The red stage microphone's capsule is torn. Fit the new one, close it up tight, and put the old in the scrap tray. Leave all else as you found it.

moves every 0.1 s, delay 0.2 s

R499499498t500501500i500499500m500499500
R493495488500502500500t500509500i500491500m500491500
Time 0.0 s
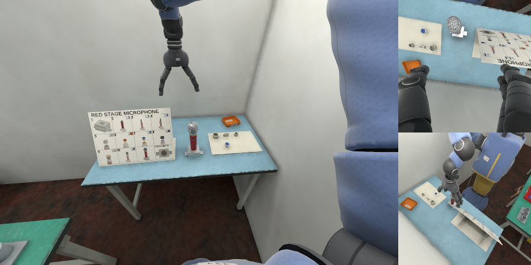C539 R475564415499600500402499481152t500408677i515590678m485590678e566460351

R482488472500505500500t500512500i500488500m500488500
R475483460501508500500t500511499i500489499m500489499e490485487
R473482457500508500500t500509499i500490499m500490499e487479482
R473482456500508500500t500507500i500489500m500489500e487484486
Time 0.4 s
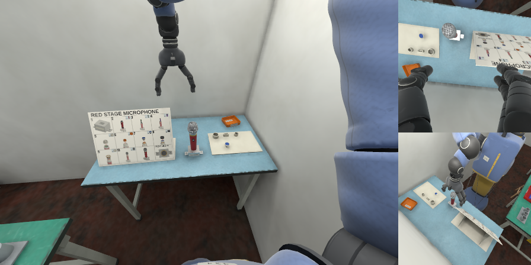C539 R469560405499600500401499488136t500420677i515578678m485578678e565456348

R473483457500508500500t500506500i500488500m500488500
R474485459499508500500t500506500i500488500m500488500
R474483459499508500500t500507500i500488500m500488500e487491492
R473483458499508500500t500508500i500488500m500488500e484482481
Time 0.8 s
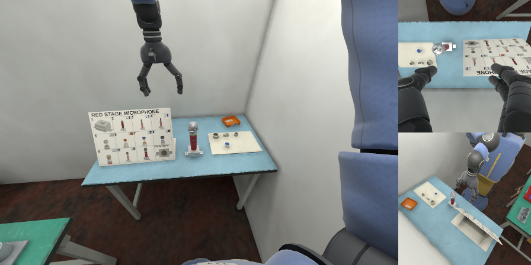C539 R458553387500600501400500500114t500428677i515565678m485565678e560450343

R473482457500508500500t500508500i500488500m500488500e484483481
R474483457500508500500t500509500i500495500m500495500e485490488
R474484458499508501500t500509500i500495500m500495500e486494493
R474484459499508501500t500509500i500497500m500497500
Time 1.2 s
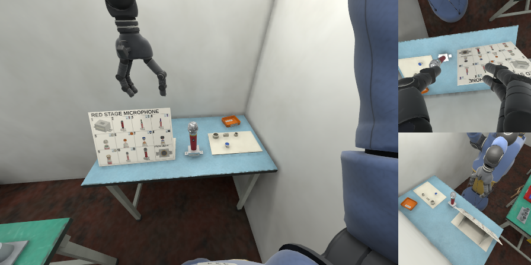C539 R448546369500600501401500512092t500437677i515552678m485552678e554443336

R474484459499508500500t500509500
R475484460499508500500t500501500i500496500m500496500
R477486463499508500500t500510499i500489499m500489499
R484490475500506500500t500503500i500497500m500497500
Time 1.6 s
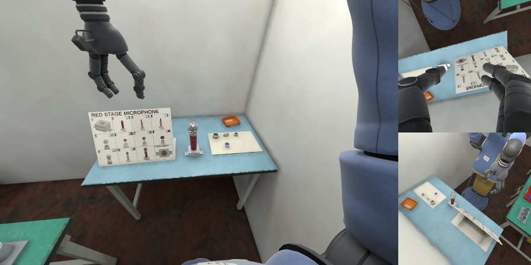C539 R437539352500600500403500524079t500447677i515549678m485549678e547441332

R493496489t500513499i500494500m500494500
Rt500498500i500506500m500506500e500500500
Ri500505500m500505500
hold
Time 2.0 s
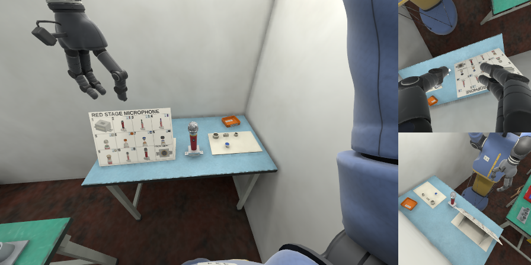C539 R433537346500600501404500529065t500455676i515543678m485543678e544440330

hold
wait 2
R498498497
hold
hold
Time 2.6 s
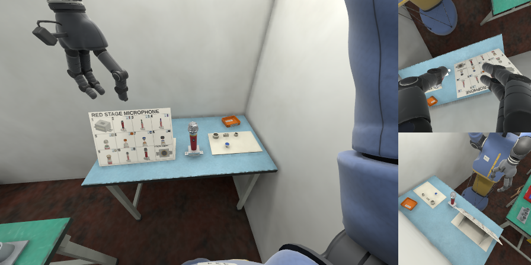C539 R433537346500600500404500529076t500450676i515548678m485548678e544440330

hold
B500501497
B502506490
B504512479
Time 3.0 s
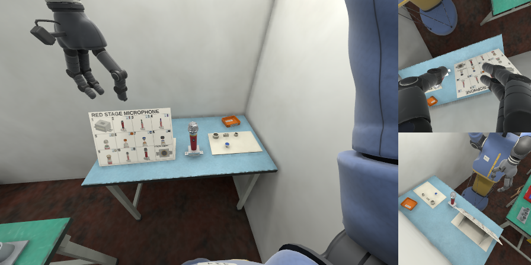C539 R433537346500600500404500529076t500450676i515548678m485548678e544440330

B505518467
B507524457
B509529447
B510533438
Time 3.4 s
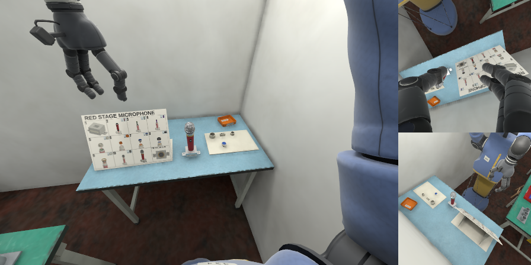C539 R432537346500600500404500529076t500450676i515548678m485548678e543440329

B512537431
B513540426
B514542423
B514543421
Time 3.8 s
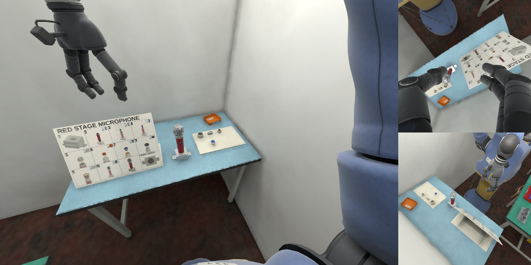C539 R433537346500600500404500529076t500450676i515548678m485548678e544440329

B514543421
B514542422
B514541425
B512538431
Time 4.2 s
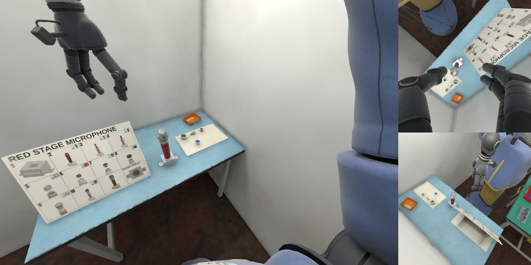C539 R433537346500600500404500529076t500450676i515548678m485548678e545440329

B511534438
B509529446
B507524455
B505519466
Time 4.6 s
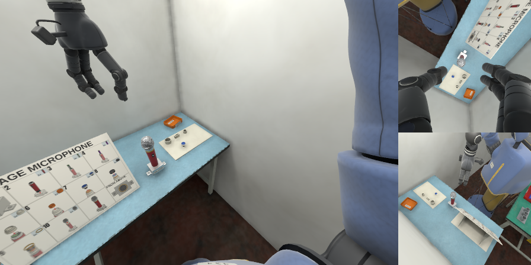C539 R433537346500600500404500529076t500450676i515548678m485548678e545440329

B504513477
B502507489
hold
hold
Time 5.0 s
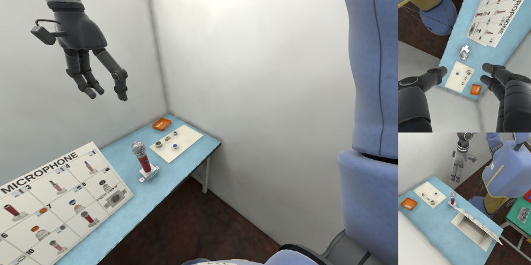C539 R433537346500600500404500529076t500450676i515548678m485548678e544440330

hold
R499501499
R498506499e499508502
R498512499e499514501
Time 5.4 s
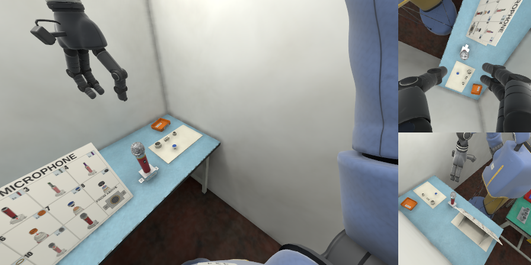C539 R433537346500600500404500529076t500450676i515548678m485548678e544440330

R499517498e500519500
R500520498e500522502
R500525498e500525505
R499525499e499524504
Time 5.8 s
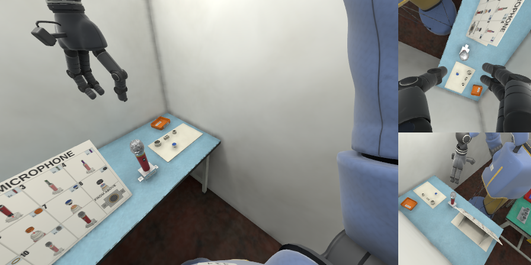C539 R433537346500600500404500529076t500450676i515548678m485548678e544441330

R498522499e499523502
R499519499e500522501
R499520498e500522502
R499519499e500521501
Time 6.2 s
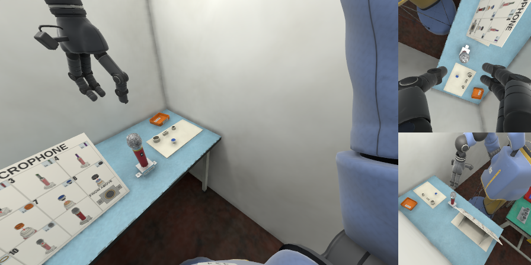C539 R433539346500600500404500529076t500450676i515548678m485548678e544442331

R499519499e499522501
R499520499e500523501
R499521498e500523502
R499521498e500522502
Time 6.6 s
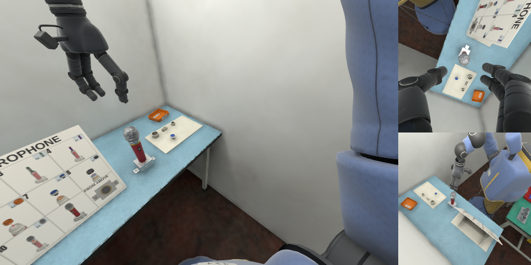C539 R433539346500600500404500529076t500450676i515548678m485548678e544442331

R499519499e500521501
R499519499e500522501
R499520499e500523501
R499520499e500523501
